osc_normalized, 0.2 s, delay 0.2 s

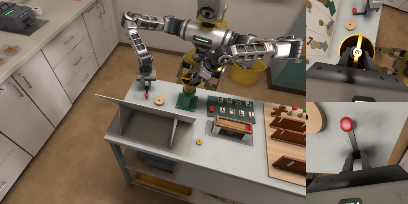R 446 -193 894, 0 0 -100, 49 -87 0, 22. L 420 67 1051, 10 -49 -87, -98 -21 0, 40. Base. Camera 1098 236 1713, -54 -32 -78, -49 87 -2

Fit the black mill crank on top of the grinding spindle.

[-0.009, 0.043, 0.110, -0.002, 0.004, -0.096, 1.00, -0.006, 0.052, 0.137, 0.051, 0.005, -0.162, 0.28, 0.000, 0.000, 0.000]
